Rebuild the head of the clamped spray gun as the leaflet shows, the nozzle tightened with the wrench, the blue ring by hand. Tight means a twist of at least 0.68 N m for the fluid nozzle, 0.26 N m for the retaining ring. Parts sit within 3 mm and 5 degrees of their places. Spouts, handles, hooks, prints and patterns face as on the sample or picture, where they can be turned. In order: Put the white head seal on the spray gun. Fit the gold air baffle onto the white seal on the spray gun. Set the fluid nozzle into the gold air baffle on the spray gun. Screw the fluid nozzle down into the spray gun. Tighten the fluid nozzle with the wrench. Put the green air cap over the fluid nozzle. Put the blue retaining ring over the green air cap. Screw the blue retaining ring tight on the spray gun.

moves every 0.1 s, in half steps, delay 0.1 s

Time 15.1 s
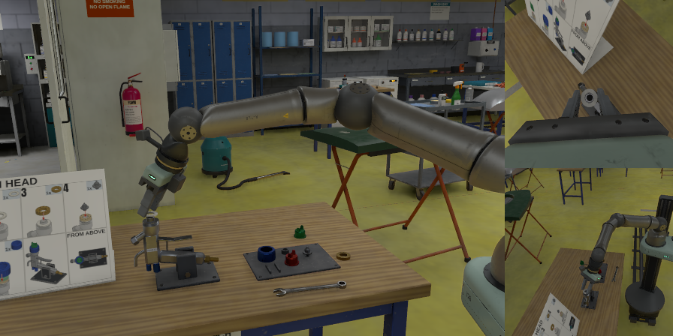C515 R437590489453587517533500594032e555532485

R500510500
R500510500
R500512500
R500510500
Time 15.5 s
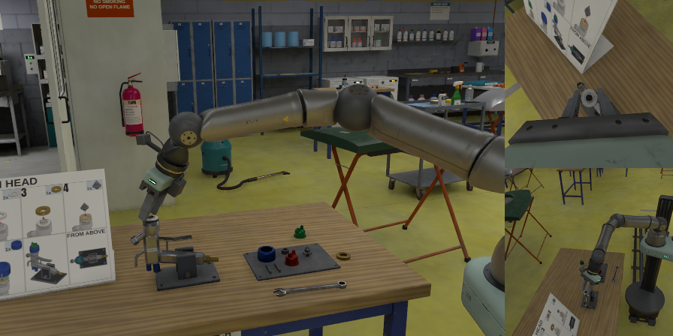C515 R437592489453587517533500594032e555533486

R500508500
R500506500
hold
hold
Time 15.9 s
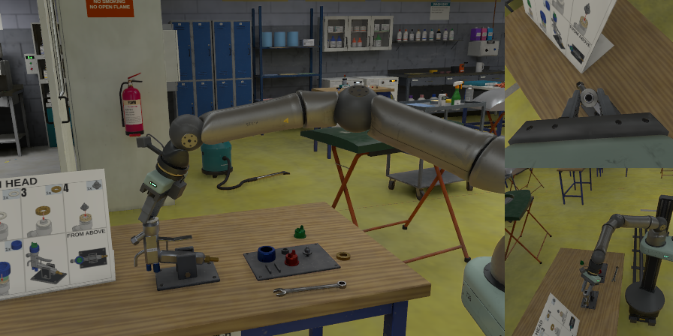C515 R437593489453587517533500594032e555533486

hold
hold
R500502500499500499514
R500500500
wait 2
